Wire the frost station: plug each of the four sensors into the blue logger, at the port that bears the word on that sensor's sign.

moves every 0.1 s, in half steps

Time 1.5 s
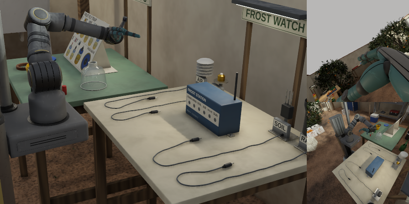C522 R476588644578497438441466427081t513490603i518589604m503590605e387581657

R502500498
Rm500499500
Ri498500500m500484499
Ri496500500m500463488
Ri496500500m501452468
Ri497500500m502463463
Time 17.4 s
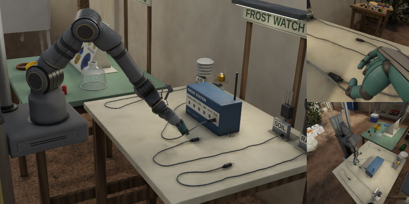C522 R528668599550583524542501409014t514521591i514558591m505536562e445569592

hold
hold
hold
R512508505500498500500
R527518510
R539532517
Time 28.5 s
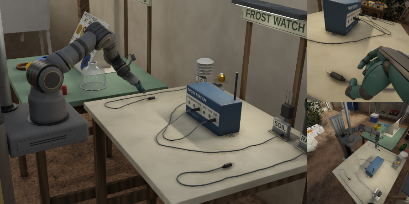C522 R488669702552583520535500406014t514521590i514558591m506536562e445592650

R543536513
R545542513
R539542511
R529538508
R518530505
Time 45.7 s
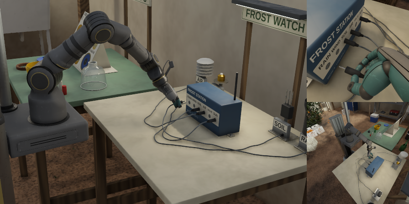C522 R525665655536582545539531413003t515527590i515548592m505537555e453575608

hold
R508506505
hold
hold
R504498500498502504500
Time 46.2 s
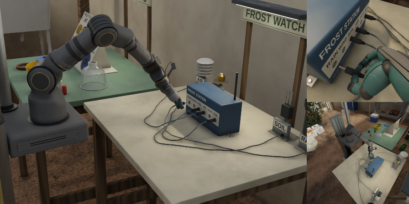C522 R527667657536581545539531413003t515527590i515548592m505537555e455577609

R506498502497504508500
R508496503495504510500
R506498504495504510500
R506498504
R508500505
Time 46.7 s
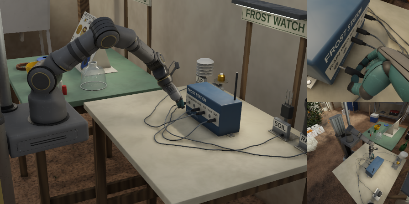C522 R528666657533585542535530411003t515527590i515548592m505537555e457580610

R513498507
R515498507
R512498505
hold
hold
Ri501495497m500500501
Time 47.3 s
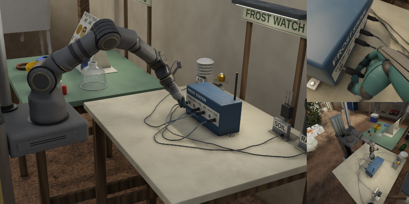C522 R530666658532585542535530411003t514527590i515548592m505537555e458581611

Rt501504499m500501500
Ri501494497m500501499
R502500502t501510496i502490494
R506500504t503517492i504484489m500499500
R509500507t504521487i505480484m500499500
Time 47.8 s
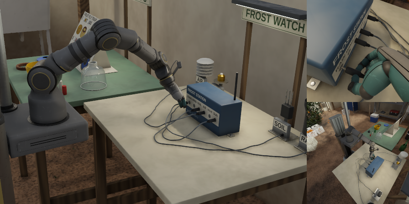C522 R530666659532585542535530411003t514528590i515548592m505538554e458581611

R513500509i505480485m500500499
R515500511t504521487
R517500511
R517500513
R519498515
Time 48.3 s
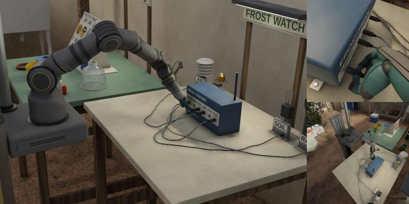C522 R531666660532585542535530411001t513529589i515547591m505538553e459583612

R517500515
hold
hold
hold
R504500506
R500500500
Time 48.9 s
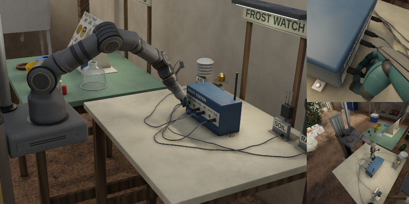C522 R533667660533585541534530411001t512530589i515548591m505538553e459584613

R498500496
R496500494
hold
hold
Rt503518488i504481487m500500499
Rt503520486i505480485
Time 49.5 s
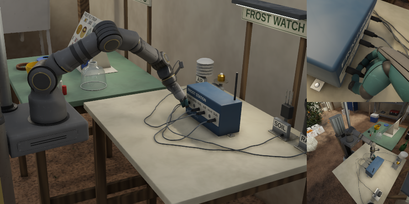C522 R532667660532585542535530411001t514529590i516547591m505538552e459583612

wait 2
R500498498t501511494i502489494
Rt501500500i500499500
R500496498t500499500i500501500
R500494500t500498500i499501500
R496484498i500502499
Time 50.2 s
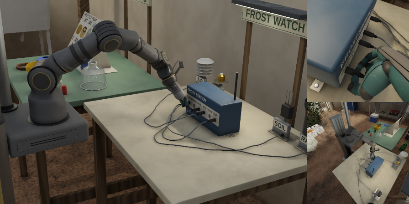C522 R532666660532585542535530411004t514527590i516549592m505538552e459583612

R492470497t500498499i500502499
R483450491t500492501i499509499m500499504e483472481
R475434486t500490500i498516499m500499505
R458418477i498513499m500501506
R442406470t500495500i499506500m500500505
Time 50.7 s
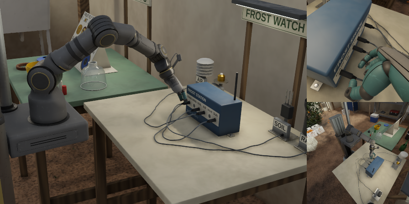C522 R529657658533585542535530411020t514517590i514563591m505537557e454577608

R425402461m500500505
R415406456m500499504
R413418454
R417432458
R429448465
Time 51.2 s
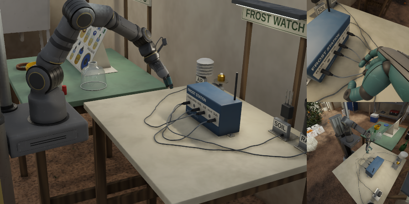C522 R513639650533584542535530411022t514515590i514564591m505536562e435561603

R444462472
R465476482
hold
R496496496
hold
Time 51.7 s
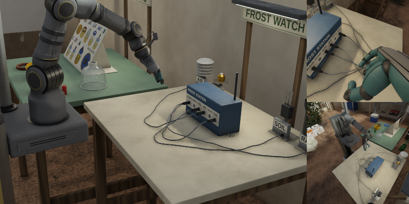C522 R505634646533585542535530411022t514515590i514564591m505536562e423555604

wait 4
R502502498
hold
hold
R500500500
hold
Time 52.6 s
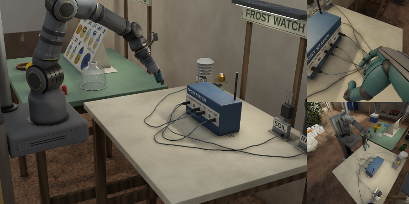C522 R505634646532585542535530411022t514515590i514564591m505536562e423555604

hold
hold
hold
hold
hold
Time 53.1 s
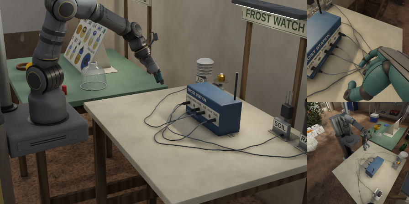C522 R505634646532585542535530411022t514515590i514564591m505536562e423555604

done
